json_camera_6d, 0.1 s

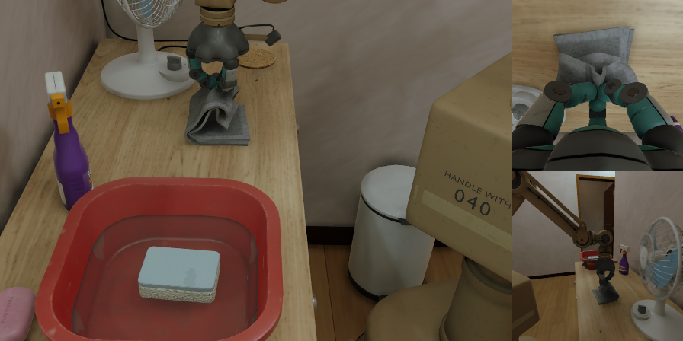R -70 -163 1082, -3 80 60, -50 51 -70, 4, tips 0 -13 114, 10 6 113, -11 6 113. Camera 624, 3 -80 -60
{"arm": {"position": [-0.070, -0.163, 1.082], "rotation": [0.866, 0.320, -0.385, -0.500, 0.514, -0.697], "gripper": 0.004, "thumb": [0.000, -0.013, 0.114], "index": [0.010, 0.006, 0.113], "middle": [-0.011, 0.006, 0.113]}}

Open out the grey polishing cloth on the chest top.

{"arm": {"position": [-0.070, -0.163, 1.082], "rotation": [0.866, 0.320, -0.385, -0.500, 0.514, -0.697], "gripper": 0.000, "thumb": [0.000, -0.003, 0.105], "index": [-0.006, -0.003, 0.096], "middle": [0.004, -0.003, 0.096]}}
